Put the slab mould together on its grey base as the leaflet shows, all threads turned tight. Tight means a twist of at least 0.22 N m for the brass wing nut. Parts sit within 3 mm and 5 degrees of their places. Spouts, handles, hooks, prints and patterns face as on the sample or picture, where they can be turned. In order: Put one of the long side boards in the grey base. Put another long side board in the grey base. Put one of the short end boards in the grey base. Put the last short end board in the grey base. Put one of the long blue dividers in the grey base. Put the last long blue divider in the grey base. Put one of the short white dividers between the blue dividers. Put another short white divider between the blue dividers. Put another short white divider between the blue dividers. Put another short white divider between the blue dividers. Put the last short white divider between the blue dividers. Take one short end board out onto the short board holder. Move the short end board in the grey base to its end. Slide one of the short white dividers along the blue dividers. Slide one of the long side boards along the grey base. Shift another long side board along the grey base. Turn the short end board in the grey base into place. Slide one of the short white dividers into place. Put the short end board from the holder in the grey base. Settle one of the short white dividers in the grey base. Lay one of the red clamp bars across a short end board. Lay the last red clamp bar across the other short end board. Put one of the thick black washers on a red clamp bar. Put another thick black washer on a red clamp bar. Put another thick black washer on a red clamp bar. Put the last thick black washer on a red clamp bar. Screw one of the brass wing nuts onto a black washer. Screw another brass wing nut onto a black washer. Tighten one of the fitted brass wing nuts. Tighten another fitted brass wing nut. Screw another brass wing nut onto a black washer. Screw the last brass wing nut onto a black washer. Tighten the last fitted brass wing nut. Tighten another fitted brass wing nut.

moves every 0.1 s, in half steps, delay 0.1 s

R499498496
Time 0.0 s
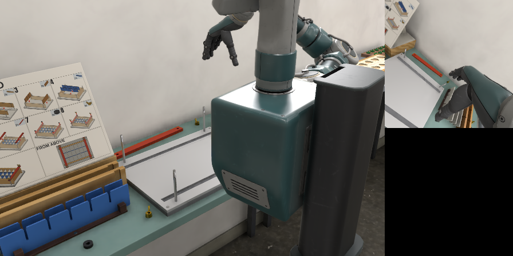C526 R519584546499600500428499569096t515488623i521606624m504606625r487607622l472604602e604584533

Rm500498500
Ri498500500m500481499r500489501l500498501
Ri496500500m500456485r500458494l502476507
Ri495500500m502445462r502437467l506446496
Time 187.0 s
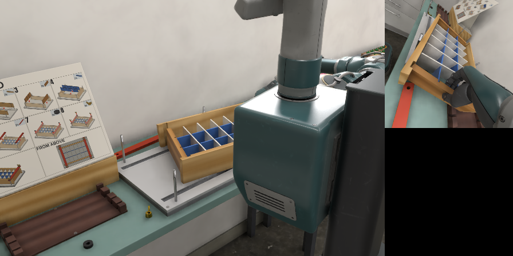C526 R562648572498600504403499478011t516533625i522559626m503560625r490540566l478539560e630589512

R506488506500508500500
R507488510502508499500
R513486515502508499500
R521484519500508500500
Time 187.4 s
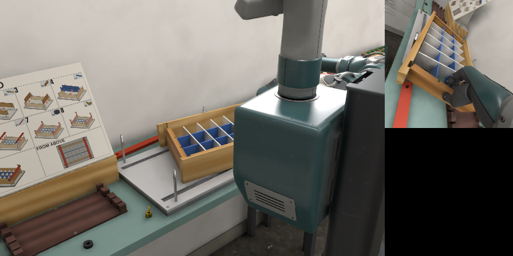C526 R564646575498600504401499484011t516534625i522559626m503560625r490540566l478539560e630589511

R526484523500510500500
R531484524500512500500
R531482526500524500500e503512495
R532482528500538500500e511514488
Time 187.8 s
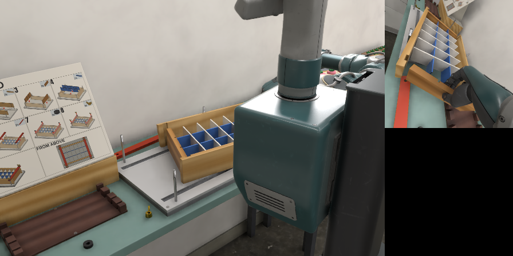C526 R570643580499600504400499493011t516534625i522559626m503560625r490540566l478539560e630589511

R533484532498548501500e512510486
R536490533498556501500
R537500539498558501500
R538514540498558501500
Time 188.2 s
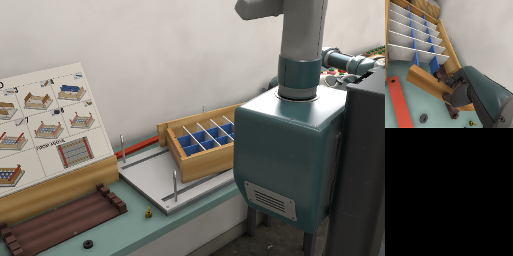C526 R577641588499600502405498530011t516534625i522559626m503560625r490540566l478539560e633592508

R534518540499558498500
R523518533499556498500
R512518525500550500500
R506522519500540500500
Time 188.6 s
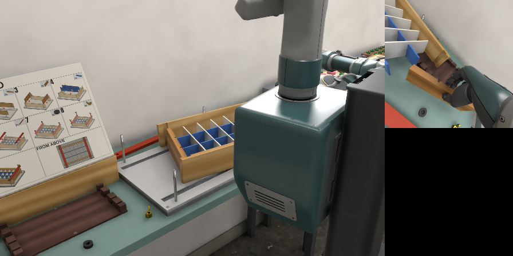C526 R584645597500600501426499567011t516534625i522559626m503560625r490540566l478539560e635591506

R503526510499524498500
R501526502499510498500
R501520497
R501512496
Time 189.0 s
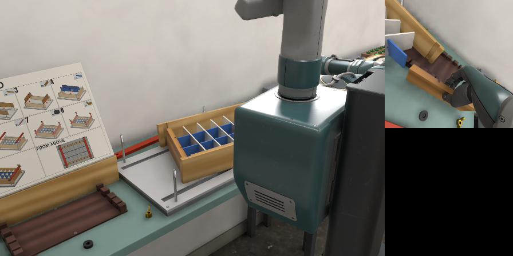C526 R584651599500600500437500578011t516534625i522559626m503560625r490540566l478539560e634590507

R501506496
hold
R499496496
hold
hold
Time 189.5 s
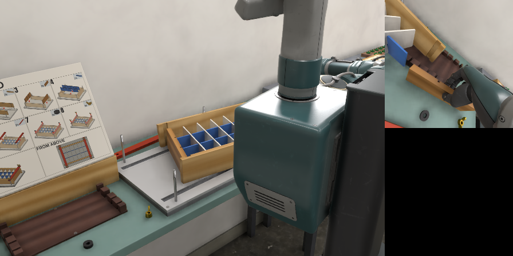C526 R585653599500600500437500578011t516534625i522559626m503560625r490540566l478539560e634590507

hold
R499498496501502502500
R499500496
R501504496501502502500
R501506496503502503500
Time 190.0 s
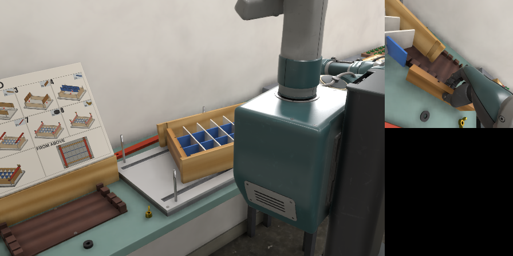C526 R585653599500600500438499578011t516534625i522559626m503560625r490540566l478539560e634590507

R501506496
R501506496
R499506498
R499496496
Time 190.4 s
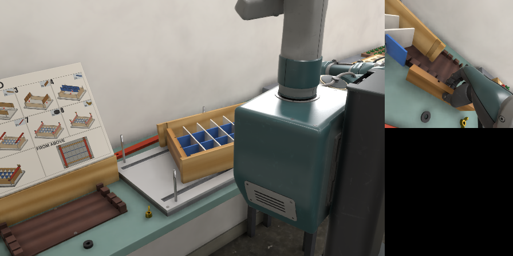C526 R585655599498600502438497579011t516534625i522559626m503560625r490540566l478539560e635590507

R501496496
Rt499503500i497498499m501499502
Rt498505499i496497498
Rt499507499m502498502
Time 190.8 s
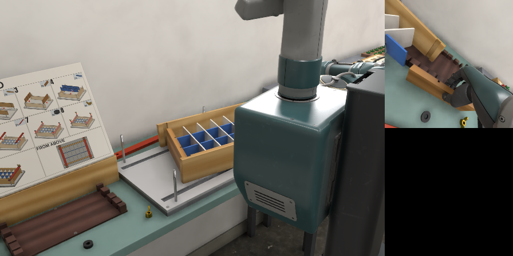C526 R585655599498600502438498579013t515532625i521560626m504560626r490540566l478539560e635590507

Rt500510497i498495497m501497500
Rt500508498i500495498m500498499
Rt500502499i501498500m499499499
Rt500499500i501500500m499500499
Rt500498500i500501500m500501499
R499496496t500498500i500502500m500502500
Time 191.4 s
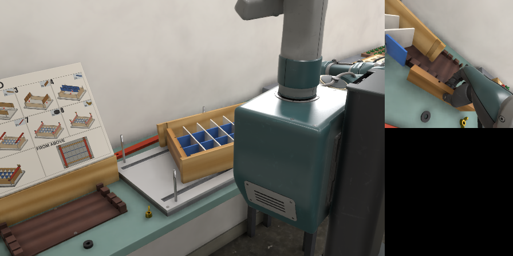C526 R585655599498600502438498579014t514532625i519561625m504561627r490540566l478539560e635590507

R499492496t500497500i500503500m500503500
R499488496t501494500i500506500m500506500
R499480496i502505500m501505499
R494470494t501497499i503503500
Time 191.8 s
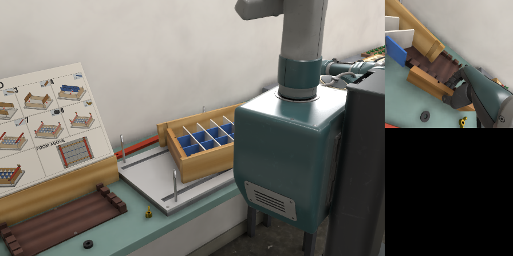C526 R585653599498600502438498579024t514527625i519566625m504566627r490540566l478539560e635590506

R483462485500494500500t501500499i503500500m501500499
R469458474500490500500i503500500
R450462461500486500500m501499500
R436468451500480500500i501500500m501500500
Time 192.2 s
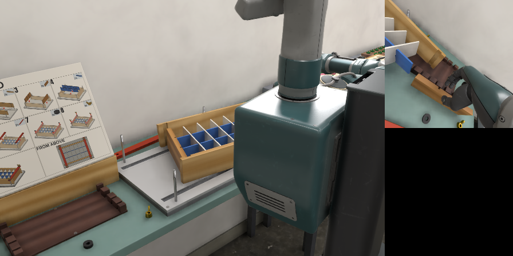C526 R580645595498600502435497576026t515526624i523567625m506567626r490540566l478539560e636590505

R423476442500476500500
R416480439500474500500
R411482436499472498500e489504512
R411484436499472498500
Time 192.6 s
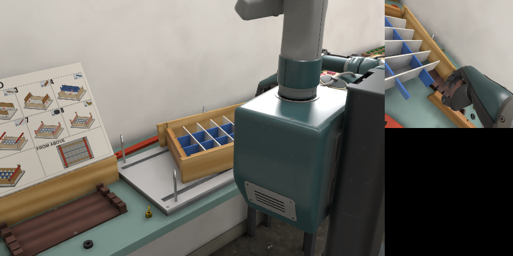C526 R563640583498600502422498562026t515526624i523567625m506567626r490540566l478539560e636590505

R412488435500472500500
R412492433500470500500
R410494434500470500500
R411498436500468500500
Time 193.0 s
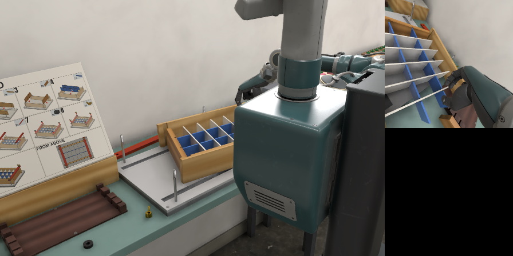C526 R544638569499600502410499544026t515526624i523567625m506567626r490540566l478539560e632589509

R412500435498468501500
R412500435498468501500
R411500436500468500500
R411500436500468500500
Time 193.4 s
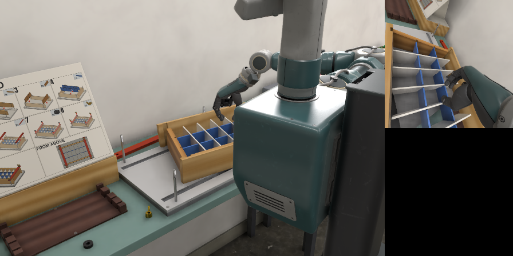C526 R524638556499600501402499521026t515526624i523567625m506567626r490540566l478539560e624586517

R409498437500468500500
R407496439500470500500e429480541
R408496441500470500500e422478539
R411494444500470500500e415480535
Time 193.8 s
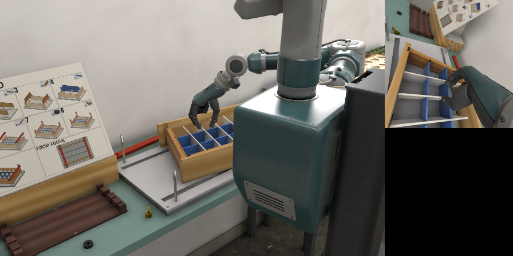C526 R504638543500600501400500497026t515526624i523567625m506567626r490540566l478539560e609582527

R418498446500472500500e421486529
R427500454500476500500e426490523
R444506463498480501500
R461508475498486501500
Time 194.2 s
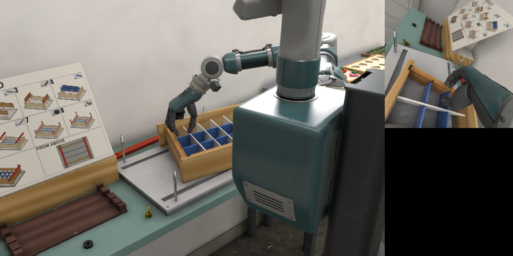C526 R486638532501600501403501477026t515526624i523567625m506567626r490540566l478539560e591578533

R480506483
R493506492501498502500
hold
R499500498
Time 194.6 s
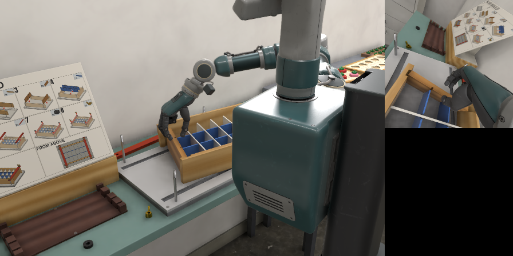C526 R482640530500600500404500472026t515526624i523567625m506567626r490540566l478539560e585578535

hold
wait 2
R501502497
R501506497
R501514496
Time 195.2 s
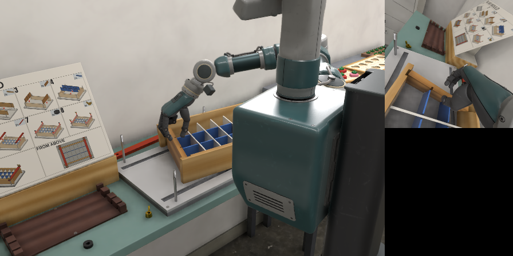C526 R482640530500600500404500472026t515526624i523567625m506567626r490540566l478539560e585579535

R501520496
R501524496
R501524497
R499522498502500499500
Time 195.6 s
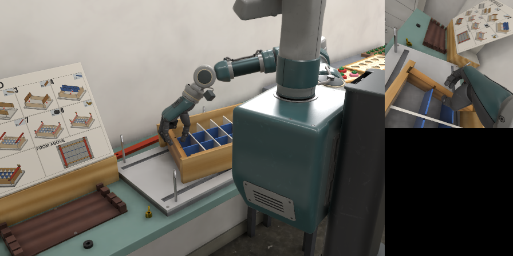C526 R482645530500600500404500472026t515526624i523567625m506567626r490540566l478539560e585580535

R501522497
R501516496
R501510496
hold
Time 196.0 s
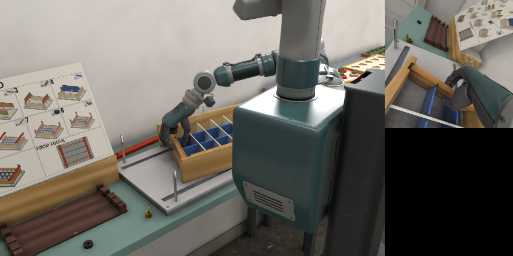C526 R482649530500600501404500472026t515526624i523567625m506567626r490540566l478539560e584582535

hold
hold
Rt501509500i498492500m498492500
hold
Ri498493500
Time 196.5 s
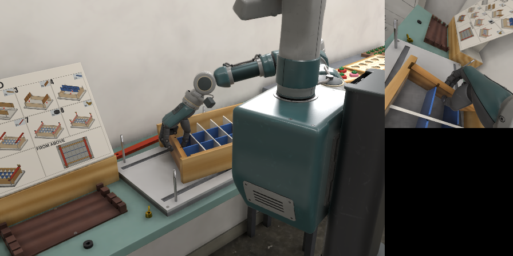C526 R483650530500600501404500472023t515528624i523566626m506566626r490540566l478539560e584582535

Rt500504500i499496500m499498499
Rt500506499i499494499m499497498
R499500498t500509499i499492498m499496498
Rt500511498i499491497m499495498
Rt500514497i499490497
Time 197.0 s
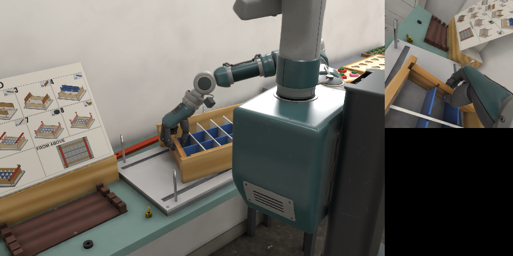C526 R482650530500600501404500472013t515532625i521559626m503560625r490540566l478539560e584582535

Rt501516495i500489496m501495499
Rt501518494i500490496m503495499
hold
hold
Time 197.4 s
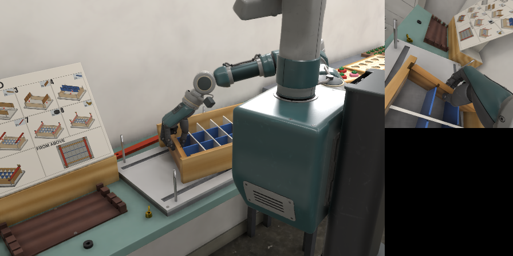C526 R482649530500600501404500472011t515534625i521559626m504560626r490540566l478539560e584582535

R501496497
R501490497t498502499i500498500m498499499
R499480496t498503498i500496499m497498498e504486499
R499470496t499505497i500495498m497497497e504486499
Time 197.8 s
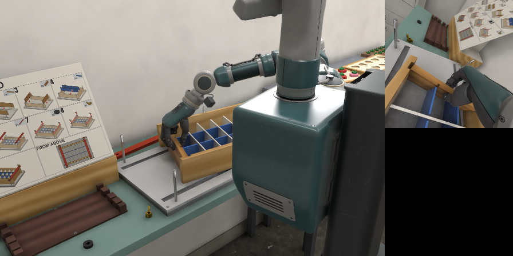C526 R483649530500600501404500472012t515533625i521560626m505561626r490540566l478539560e584582535

R499462496t500508496i500493498m498496497e504490499
R501456497t501512495i500493497m500496497e506488498
R501450497t501515496i500492498m502496499
R501446497
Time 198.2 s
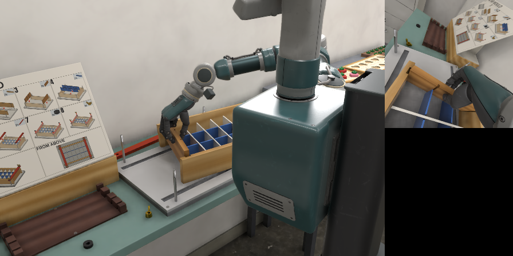C526 R482642530500600501404500472012t514532624i521559625m501560624r490540566l478539560e585579535

R499440498
R499432496
R493434492
R487442485500502500500
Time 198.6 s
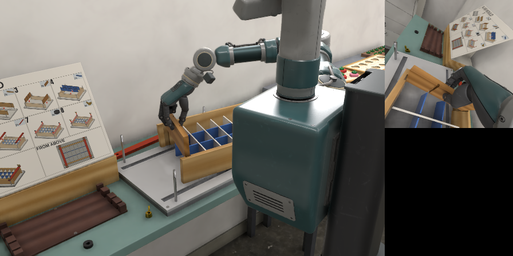C526 R483629530500600501404500472012t514533624i522559626m503561625r490540566l478539560e586575534

R475466474499504498500e477478501
R465490463500506500500e467480502
R453518452500508500500e453490504
R445540444502510499500e443496505
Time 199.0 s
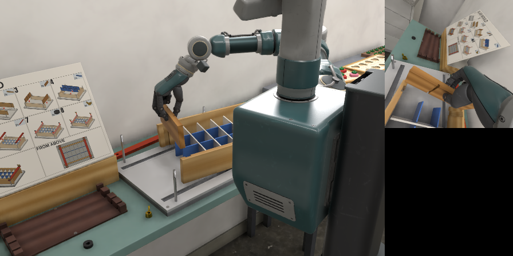C526 R478622525500600501403500475012t514533624i522559626m503561625r490540566l478539560e582571534

R442552436502512499500e432494503
R443552432502514499500
R448550435502516499500
R455550439500516500500
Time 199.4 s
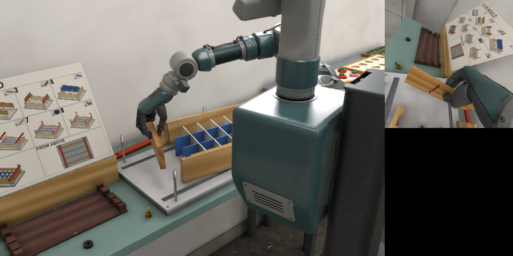C526 R465632512501600501401502484012t514533624i522559626m503561625r490540566l478539560e567569535

R465546448500514500500
R475542462500510500500
R486536475500506500500
R494526487501504502500
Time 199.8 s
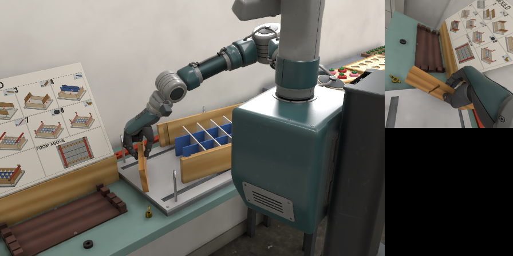C526 R457642502502600501400502494012t514533624i522559626m503561625r490540566l478539560e554571534

R498516494e491504499
R501508496
R501502497502500499500
R501502497
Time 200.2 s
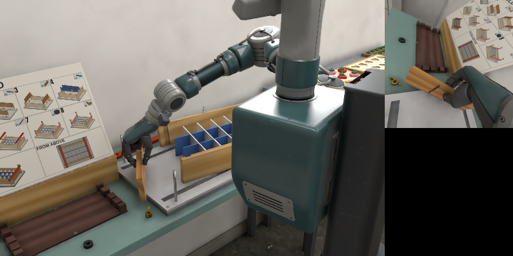C526 R456647500501600501400501495012t514533624i522559626m503561625r490540566l478539560e551573534

hold
hold
hold
hold
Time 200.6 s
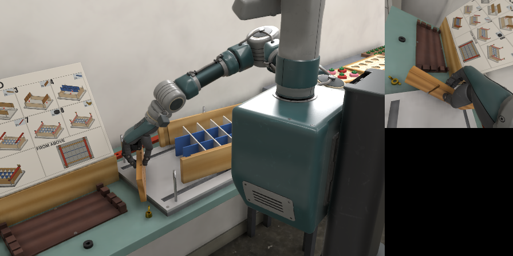C526 R456647500502600502400502495012t514533624i522559626m503561625r490540566l478539560e551573534

R501498497501502502500
R501500497499504504500
R503502497500506506500
R503504497500506506500
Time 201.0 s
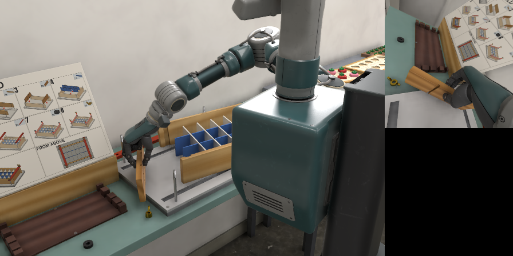C526 R456647500500600501400500497012t514533624i522559626m503561625r490540566l478539560e552574534

R501504497500506506500
R501502497500506506500
R501504496500504506500
R501506496
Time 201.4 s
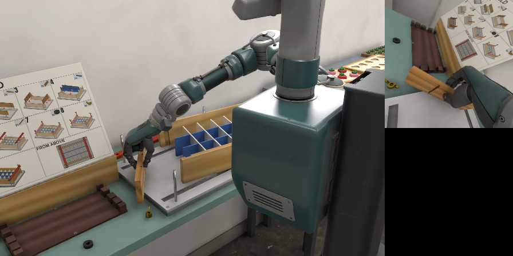C526 R456649500495600501400495502012t514533624i522559626m503561625r490540566l478539560e554576534

R501506497501502502500
R501506497
R501504497
R501498497t500504500i498498499m501498500
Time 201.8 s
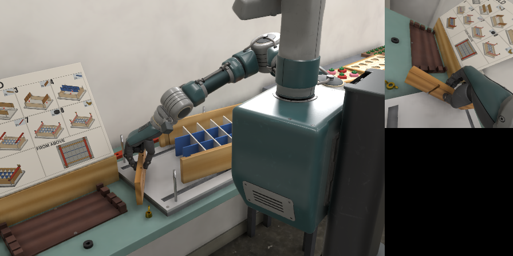C526 R456650500493600501400493503012t514533624i522559626m503561625r490540566l478539560e555578535

Rt500506500i498498498m502497500
Rt501508500i498498498m502495500
Rt501511498i499496497
Rt502513496i500494498m500493497
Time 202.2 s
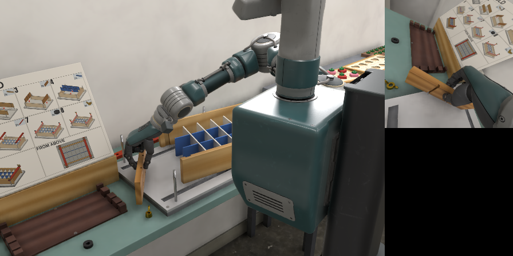C526 R456649500494600501400494503013t514533626i520560625m505561627r490540566l478539560e555578535

Rt503514494i501492498m498492495
Rt501504498i501498501m499499499
Rt500501500i500499500
Rt499500501i499501499m501501501
